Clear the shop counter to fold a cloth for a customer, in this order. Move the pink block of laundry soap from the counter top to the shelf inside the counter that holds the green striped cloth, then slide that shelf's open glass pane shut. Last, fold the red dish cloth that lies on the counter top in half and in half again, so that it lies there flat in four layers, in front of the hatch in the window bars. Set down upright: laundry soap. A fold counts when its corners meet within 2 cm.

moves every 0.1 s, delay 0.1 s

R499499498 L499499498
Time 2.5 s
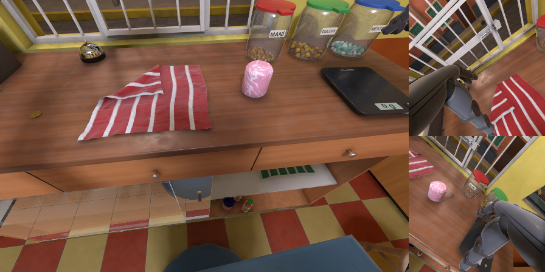C551 R590527320500600500482500598097t517487622i529606624m506607625r482607621e635507236 L462504344500600500518500402096t517513622i529394623m506393625r482393621e410491275

R499497498 L499497498
R500492498e501496503 L499492497e503502505
R500486497e502492504 L500486497e504500506
R499482497501500500500e502486503 L500482497501500500500e505494504
R499478497e501481502 L499478497e507491503
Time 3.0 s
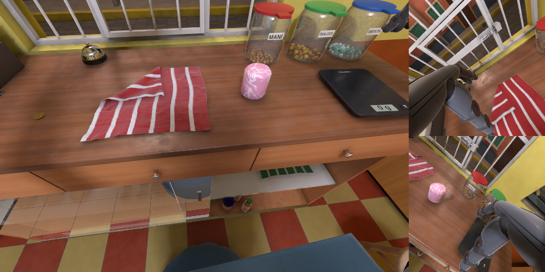C551 R590526321500600500482500598097t517487622i529606624m506607625r482607621e636508238 L462503345500600500518500402096t517513622i529394623m506393625r482393621e411494278

R499474498e500476502 L499473498e510488502
R499473499e499474502 L499473499e510485501
R500476499e499475501 L499477499e508485499
R499480498e500478500 L498481498e505486499
R499478498e499476500 L499479498e507485499
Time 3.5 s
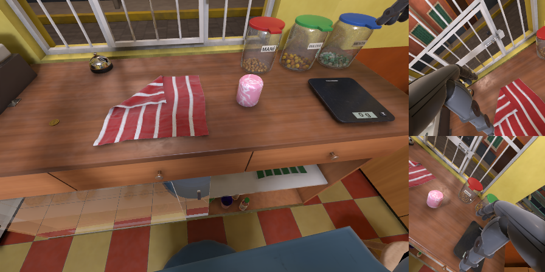C551 R589525326500600500482500598097t517487622i529606623m506607625r482607621e635507243 L460502350500600500518500402096t517513622i529394623m506393625r482393621e414497283

R499478499e499476500 L499478499e507484499
R500478499e499475500 L499479499e507484499
R499478499e499475499 L499478499e507484499
R499479498e499475499 L499479498e506484499
R499479498e499476500 L499479498e506483499
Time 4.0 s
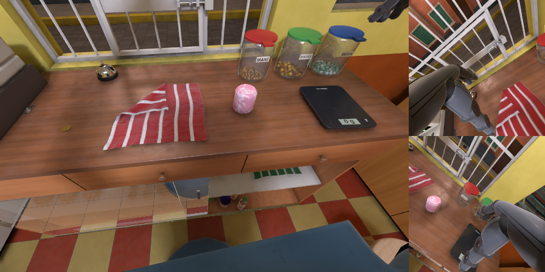C551 R588525330500600500482500598097t517487622i529606623m506607625r482607621e634505246 L460502354500600500518500402096t517513622i529394623m506393625r482393621e417499286

R499478499e499475500 L499479499e507483499
R499478499e499475500 L499479499e507483499
R499477499e498474500 L499478499e507482499
R499476499e498474500 L499477499e508482499
R499477499e498475501 L498478499e508483499
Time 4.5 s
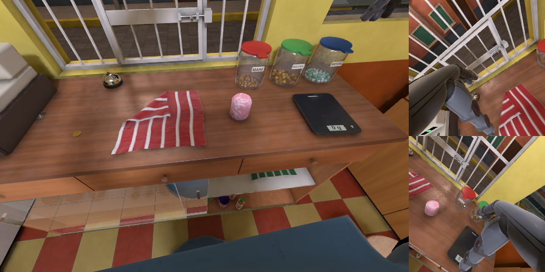C551 R587525334500600500482500598097t517487622i529606623m506607625r482607621e633504249 L459502358500600500518500402096t517513622i529394623m506393625r482393621e420501289

R499480499e499478501 L499481499e506485500
R499480499e499477501 L499480499e506484500
R499480499500500500500e499476501 L499480499500500500500e507484500
R499482498e500478501 L499482499e506486501
R498486498e500483502 L498487499e504491502
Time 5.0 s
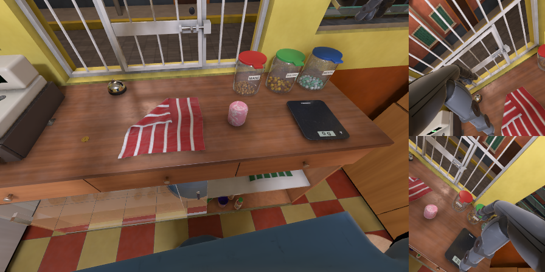C551 R587527338500600500482500598097t517487622i529606623m506607625r482607621e632503252 L459504362500600500518500402096t517513622i529394623m506393625r482393621e422505292

R498492499e500490503 L498493499e505497503
Re499497503 Le505502503
hold
R500497498500500500500
hold
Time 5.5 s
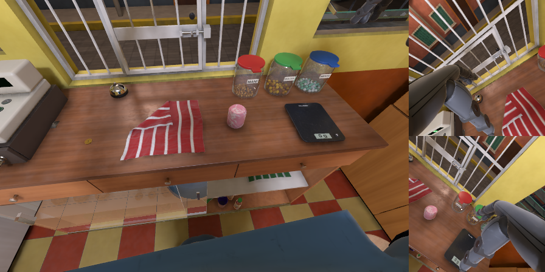C551 R586528338500600500482500598097t517487622i529606623m506607625r482607621e632504252 L458505362500600500518500402096t517513622i529394623m506393625r482393621e423507293

hold
R493509504502501504500t500503501i500497501m500496500r500496500 L499498498
R487520510504501509500t500507502i500496501m500498500
R483530514505501513500t500502501i500499501r500499500
R480535516506502515500t500505501i500496501m500498500r500499500
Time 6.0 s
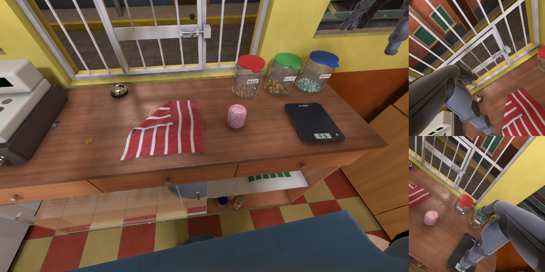C551 R582536343488599505484493599096t517492623i529603624m506605625r482603621e635512255 L458505362500600500518500402096t517513622i529394623m506393625r482393621e423507293

R478537517507502516500t500499500i500499500m500498500
R479537517507502516500r500499500
R480534515507503515500e504536508
R481531513506504513500e501514503
R482530511505505513500
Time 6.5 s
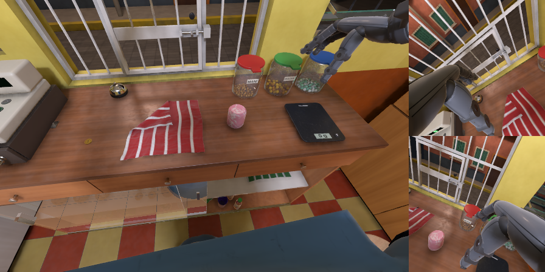C551 R570555353462591518493478597093t517491623i528598626m506603625r482603621e638530260 L458505362500600500518500402096t517513622i529394623m506393625r482393621e423507293

R481534510505506514500
R481534508505508514500
R481534505504510514500
R482530503503512513500
R483527500502513512500
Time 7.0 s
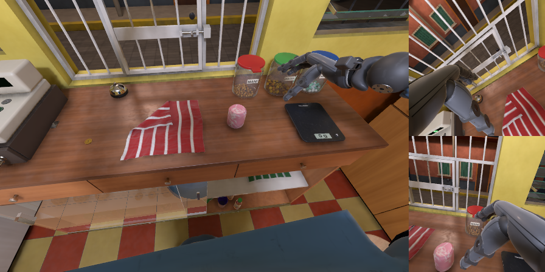C551 R559574358444577531515472595093t517491623i528598626m506603625r482603621e637544264 L458505362500600500518500402096t517513622i529394623m506393625r482393621e423507293

R485524498501514511500
R487522497500515510500
R488521495499515509500
R487520494499515509500
R487519493499515509500
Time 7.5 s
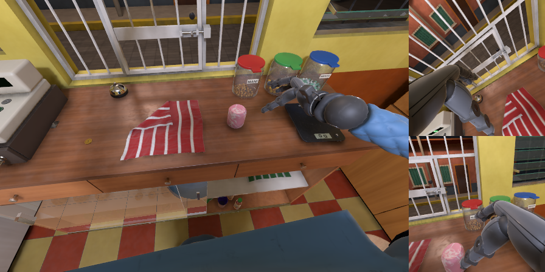C551 R552586358441565547545478587093t517491623i528598626m506603625r482603621e630571265 L458505362500600500518500402096t517513622i529394623m506393625r482393621e423507293

R487518493498515509500
R488519493498515508500
R487519494498515508500e468539498
R487519494498515509500e467536497
R487518494499515509500e465534496
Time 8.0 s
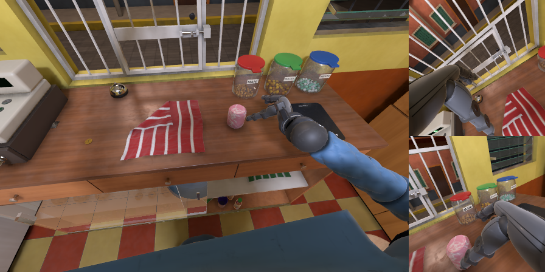C551 R546597356446558561571491570093t517491623i528598626m506603625r482603621e614594263 L458505362500600500518500402096t517513622i529394623m506393625r482393621e423507293

R488517493499514508500
R490513494499511506500
R493508496499507504500
R496503498
R499500499
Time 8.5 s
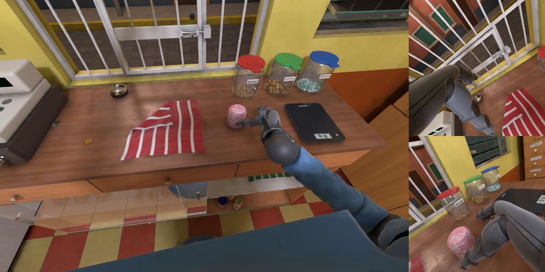C551 R542603354452553569582500557093t517491623i528598626m506603625r482603621e602605261 L458505362500600500518500402096t517513622i529394623m506393625r482393621e423507293

hold
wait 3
R499497498
hold
hold
hold
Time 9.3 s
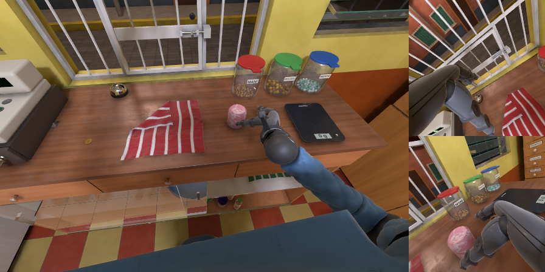C551 R541603354452554569582500557093t517491623i528598626m506603625r482603621e602605261 L458505362500600500518500402096t517513622i529394623m506393625r482393621e423507293

R494505507
R489511515
R486515520
R486515521e483504514
R487514519e484503514
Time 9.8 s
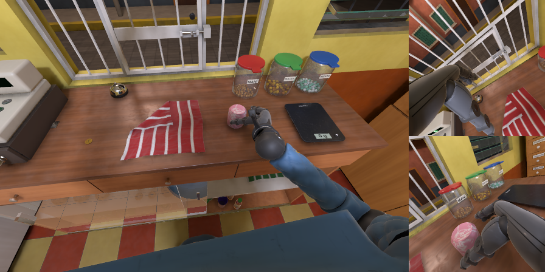C551 R536610362452554569582500557093t517491623i528598626m506603625r482603621e595607265 L458505362500600500518500402096t517513622i529394623m506393625r482393621e423507293

R489512516e485503512
R492507509e490502507
hold
hold
hold
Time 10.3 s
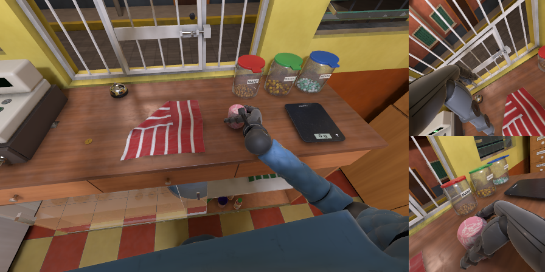C551 R533613367452554569582500557093t517491623i528598626m506603625r482603621e591608268 L459505362500600500518500402096t517513622i529394623m506393625r482393621e423507293

Rt500505501i500502499m500497500r500498500
Rt500507501i500500499m500495500r500495500
Rt500506500i500500499m500495500
Rt500504500i500504499m500495500r500495500
Rt500503500i501508498m500495500r500495500
Rt500504500m500495500r500495500
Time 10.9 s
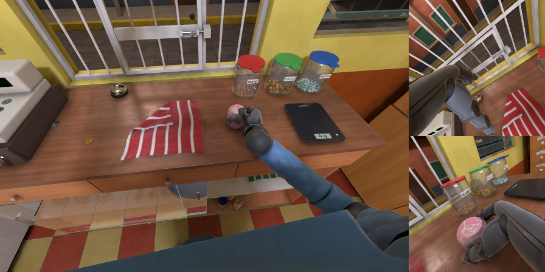C551 R533613367452554569582500557082t517498624i528596627m506596625r483597621e591608268 L458505362500600500518500402096t517513622i529394623m506393625r482393621e423507293

Rt500504500m500495500r500495500
Rt500504500m500495500r500495500
Rt500504500m500495500r500495500
Rm500495500r500495500
Rt500503500m500495500r500495500
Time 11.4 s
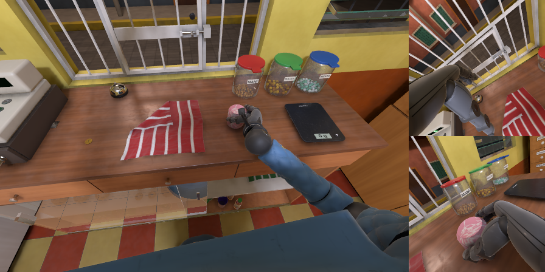C551 R533613367452554569582500557076t517504624i529602625m506589625r484589621e591608268 L458505362500600500518500402096t517513622i529394623m506393625r482393621e423507293

Rt499500500m500499500r500502500
Rt500511500i500494502m500497500
Rt501522499i499487503m500494499
Rt502530497i499484503m500491499
Rt502525497i499488502m500489499
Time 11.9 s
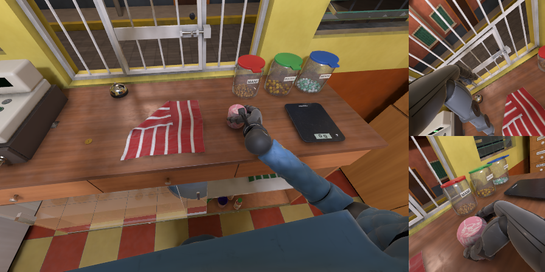C551 R533613367452554569582500557067t517509624i528594627m506590625r484590621e591608268 L458505362500600500518500402096t517513622i529394623m506393625r482393621e423507293

Rt502525496i499489500m500484498r500498500
Rt502525496
hold
R500496499t502526496i500493500
R501486496
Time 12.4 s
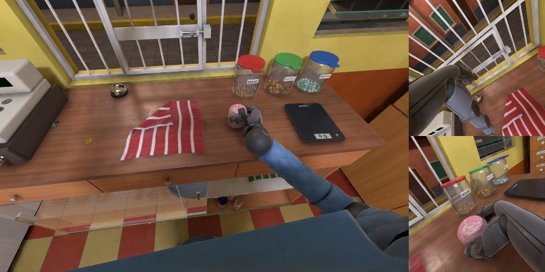C551 R533613367452554569582500557064t517510624i528591626m506590625r484588621e591608268 L458505362500600500518500402096t517513622i529394623m506393625r482393621e423507293

R503475492501502500500
R511474482501508500500
R519481472501513500500e499504489
R524490467502516501500e500506482
R526495467502518500500e498507479
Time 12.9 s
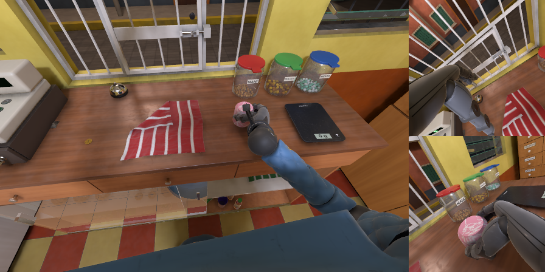C551 R540605358462553575589500546064t516510624i528591626m506590625r484588621e592609263 L459505362500600500518500402096t517513622i529394623m506393625r482393621e423507293

R526499467502519500500e496508479
R526499467502519500500e496507479
R525499467502518500500e493508476
R525498467502518500500e484510469
R526499467502519500500e476512463
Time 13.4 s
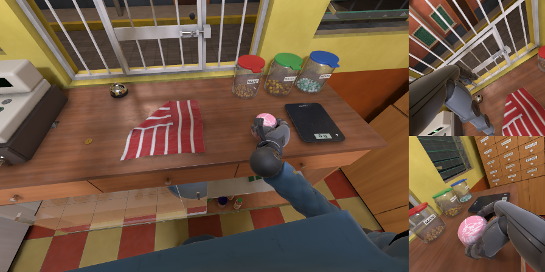C551 R555605341489551585599499513064t516510624i528591626m506590625r484588621e588614249 L458505362500600500518500402096t517513622i529394623m506393625r482393621e423507293

R526499467502519499500e472511461
R526499467502518499500e470508461
R526499468502518500500e476504467
R526499468502519500500t504525496i500493501e482501474
R526500468502519499500e486499477
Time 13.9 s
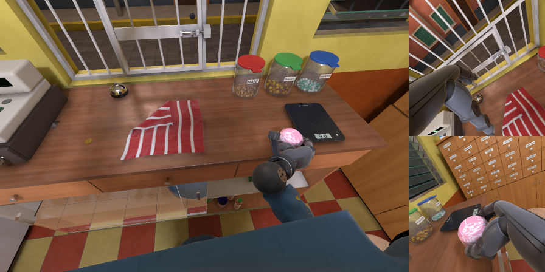C551 R570605324518548586598500479064t516510624i528591626m506590625r484588621e575617230 L458505362500600500518500402096t517513622i529394623m506393625r482393621e423507293

R525506467502518499500
R524515466502516500500
R518528469501511500500
R510538474500506500500e508490472
R505537481e508491480
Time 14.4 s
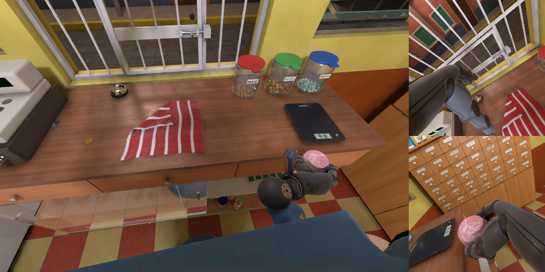C551 R583615307541547578589500454064t517510624i528591626m506590625r484588621e575613214 L458505362500600500518500402096t517513622i529394623m506393625r482393621e423507293

R502528487e505494487
R501515492
hold
hold
hold
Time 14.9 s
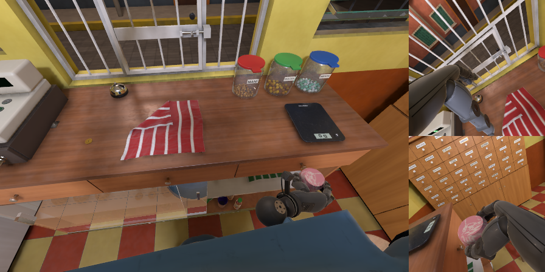C551 R584626303542547578588500453064t517510624i528591626m506590625r484588621e577611210 L458505363500600500518500402096t517513622i529394623m506393625r482393621e423507293

R499498499 L499500498
R499501499e499504502 L499502498e502505502
R499505499e499508502 L499506499e503511503
R499509499e500511501 L500511499e503515504
R500512499e500514501 L500514499e502518504
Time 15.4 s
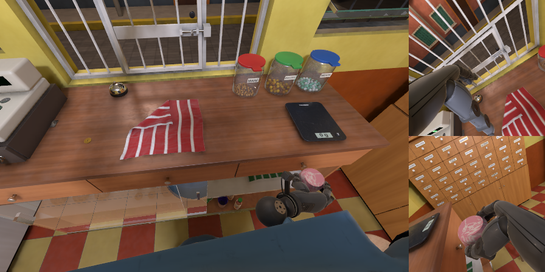C551 R584626302542547578588500453064t517510624i528591626m506590625r484588621e577611210 L459506362500600500518500402096t517513622i529394623m506393625r482393621e424508294

R500515499e500517501 L499517498e502521505
R500518498e500519501 L499520498e501525506
R499521498e500520501 L499523499499500500500e501527507
R499524499e499520501 L499526499e500530508
R499523499e499520501 L500524499e499529507
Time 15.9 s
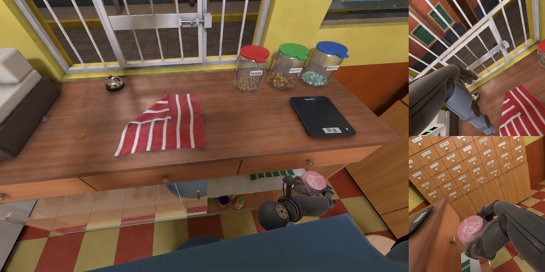C551 R584628300542547578588500453064t517510624i528591626m506590625r484588621e577610207 L459507360500600499518499402096t517513622i529394623m506393625r482393621e424512294

R500521499e499520501 L499522498e499527507
R500519499e500520502 L499519498e499524506
R500518498e500519502 L500519498e498523506
R499518498e500519502 L500519498e497522505
R499519499e500519502 L499521499e495521505
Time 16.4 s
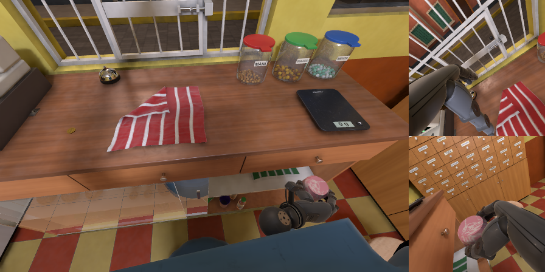C551 R585628296542547578588500453064t517510624i528591626m506590625r484588621e578608203 L460507356500600499518499402096t517513622i529394623m506393625r482393621e423513294

R499518499e500519502 L499520499e494519504
R500518499500500499500e500519502 L499519499e494518504
R500520498e499519501 L499520499e493519504
R500521499e499519501 L499522499e492520505
R499519499e500518502 L499520498e493519505
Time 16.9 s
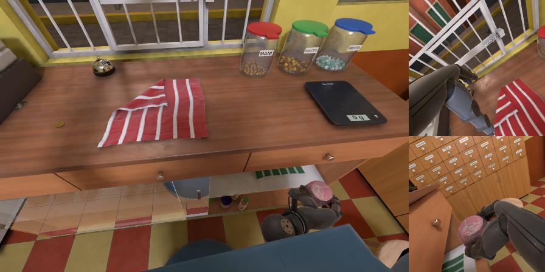C551 R586628291542547578588499453064t517510624i528591626m506590625r484588621e579606199 L460508352500600499518499402096t517513622i529394623m506393625r482393621e420512292

R499517499e500517502 L499518498e494518504
R500517498e500517502 L500518499e494517504
R500519498e500518502 L500520499e493518505
R500520499e500518502 L499521499e493520505
R499519499500500500500e500517502 L499520498e493519505
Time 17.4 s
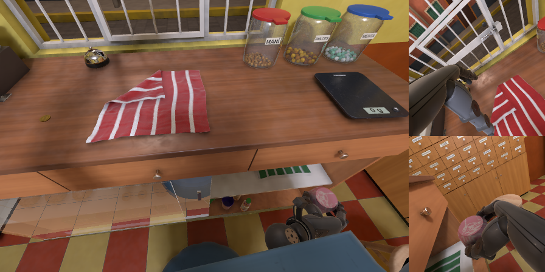C551 R587628286542547578588499453064t517510624i528591626m506590625r484588621e580603194 L461507347500600499518499402096t517513622i529394623m506393625r482393621e417510289

R499517499e500516502 L500518498e494517505
R500516499e500516502 L500517498e495516505
R500517499e500516502 L499518499e494517505
R500519499e500516502 L499520499e493518505
R499519499e500516502 L500520498e493518505
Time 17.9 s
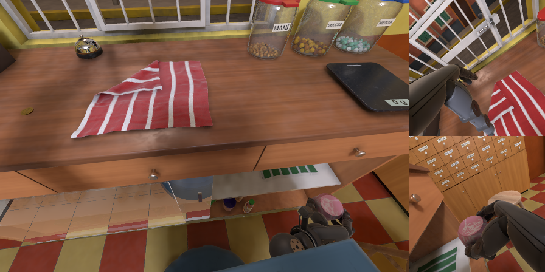C551 R588627281542547578588499453064t517510624i528591626m506590625r484588621e582600189 L462507342500600499518499402096t517513622i529394623m506393625r482393621e415508286

R499518498e500516502 L500518498e494517505
R499518498e500516502 L499519498e494518506
R500519499e500516502 L499520498e494518506
R500520499e500516503 L500520498e494518506
R500519499e500515503 L500519498e494518506
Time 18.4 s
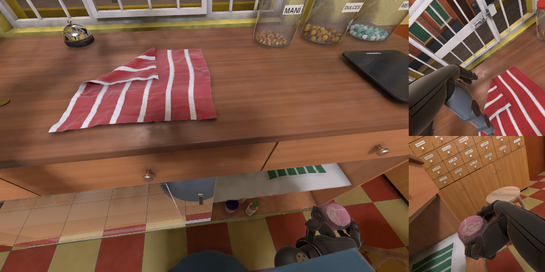C551 R589626274542547578588499453064t517510624i528591626m506590625r484588621e583596184 L463506335500600499518499402096t517513622i529394623m506393625r482393621e412505282

R499517499e500514503 L500518498e494517505
R500515499e500513502 L499516498e495515505
R500515499e500513502 L500515498e495515505
R500514499e501513503 L500514498e496514505
R499511499e501512502 L500511497e497513505
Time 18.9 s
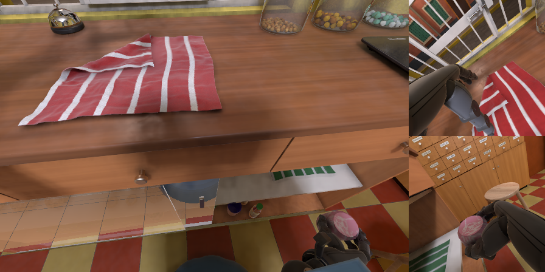C551 R590625268542547578588499453064t517510624i528591626m506590625r484588621e585592178 L465505328500600499518499402096t517513622i529394623m506393625r482393621e411502279

R500507499e500509501 L500507497e498510504
R500503499501500500500e500505500 L500503497501500500500
R500500498t504525497i500492501m499484498e500502501
L499499498
hold
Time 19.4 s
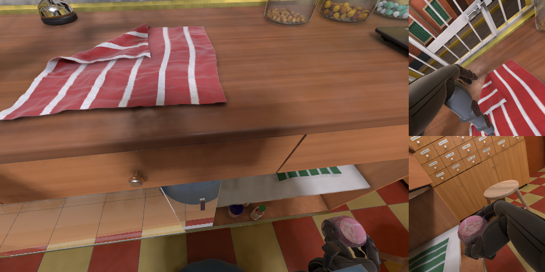C551 R591623266542546578588500453064t517510624i528591627m506590625r484588621e586589176 L465502325500600500518500402096t517513622i529394623m506393625r482393621e410500277

hold
hold
R491503506499495500500 L500499499
R482508512499490500500
R474513518498486500500
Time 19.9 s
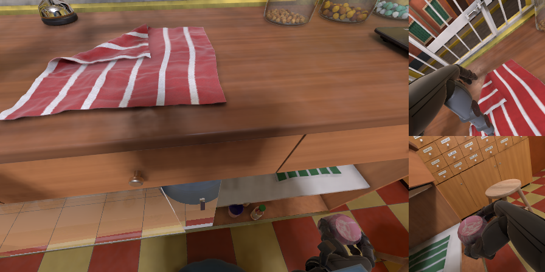C551 R587626269536547580591500459064t518510624i528591627m506590625r484588621e586591177 L465503325500600500518500402096t517513622i529394623m506393625r482393621e411500277

R470515521497484501500
R468516522497483501500e504515518
R468516522498483501500
R468516523498482501500
R469515523497482501500
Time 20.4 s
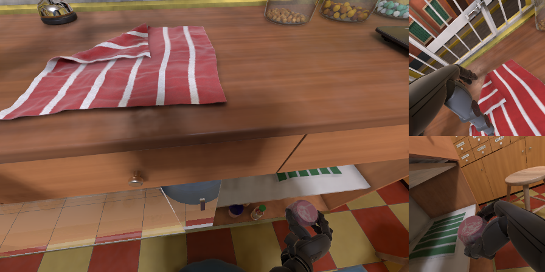C551 R569635281509551585599500489064t518510624i528591627m506590625r484588621e588598186 L465502325500600500518500402096t517513622i529394623m506393625r482393621e411500277

R470514524497482500500i501492501m499484498
R471514526498482500500i501492501m499484498
R474512530499483501500i501492501m499484498e508513528
R478509534499483501500t503525496i501492501m499484498e511512532
R482507537499483500500i501492501m499484498e512510534
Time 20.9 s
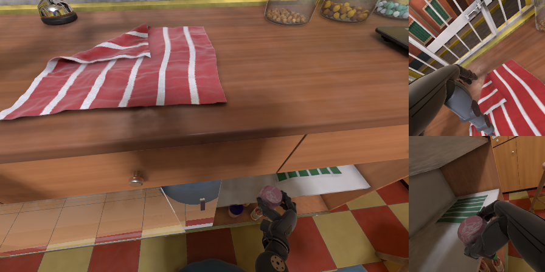C551 R553643298481554582598500522065t518510624i528592627m506590625r484588621e591605199 L465502325500600500518500402096t517513622i529394623m506393625r482393621e411500277

R486505539500483500500t502525496i501492501m499484498e513509535
R490502541501484500500i501492501m499484498e514507536
R492502541501485500500i501492501m499484498e513505536
R493504536501487500500i501492501m499484498e509503533
R495509528500490501500i501492501m499484498e505503527
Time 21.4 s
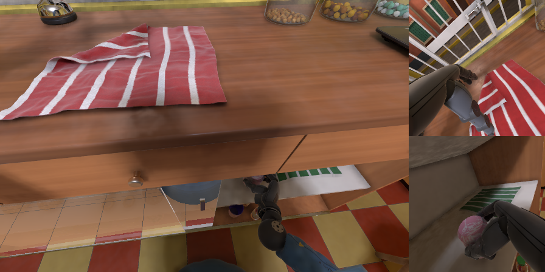C551 R546647319459554573587500549065t517510624i528592627m506590625r484588621e598608217 L465502325500600500518500402096t517513622i529394623m506393625r482393621e411500277

R498512516500495500500i501492501m499484498e500503517
R499513507i501492501m499484498
R499508501i501492501m499484498
Ri501492501m499484498
Ri501492501m499484498
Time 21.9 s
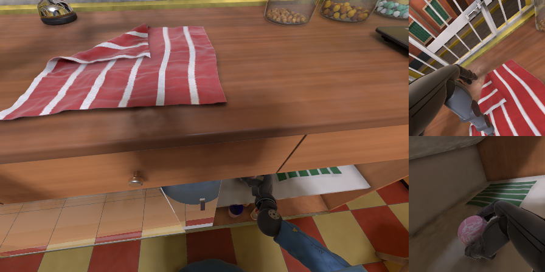C551 R545653324455554571585500553065t517510624i528592627m506590625r484588621e597609222 L465502325500600500518500402096t517513622i529394623m506393625r482393621e411500277

Ri501492501m499484498
Rt504525497i501492501m499484498
R500500499i501492501m499484498
R500502499i501492501m499484498
R500503499i501492501m499484498
R500502499i501492500m499484498
R500503499i501492500m499484498
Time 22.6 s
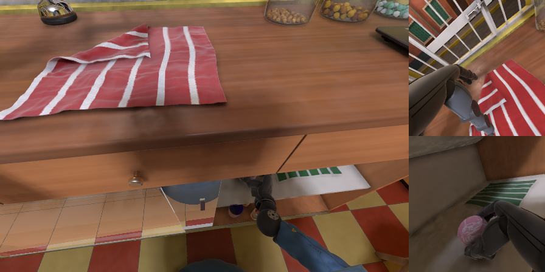C551 R545654324456554572585500553065t518510624i528592627m506590625r484588621e596609222 L465502325500600500518500402096t517513622i529394623m506393625r482393621e411500277

R500498499500500500500t502526496i501492501m499484498
Ri501493501m499484498
Ri501493501m499484498
Ri501492501m499484498
Ri501492501m499484498
Ri501492501m499484498
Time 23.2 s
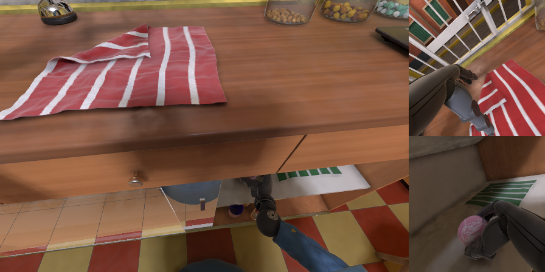C551 R545654324456554572585500553065t517510624i528591626m506590624r484588621e596610222 L465502325500600500518500402096t517513622i529394623m506393625r482393621e411500277

Rt502524496i501493500m499485498
R500499499t501512499i501496500m499493499
Rt500499500i500501500m500500501
Rm500501500r500501500
Rt500499500i500499501m500501500r500502500
Rt500499500i500501501m500502500r500503500
Rt500497500i500503500m500503500r500504500
Rt500486500i501508498m500508500r499510500
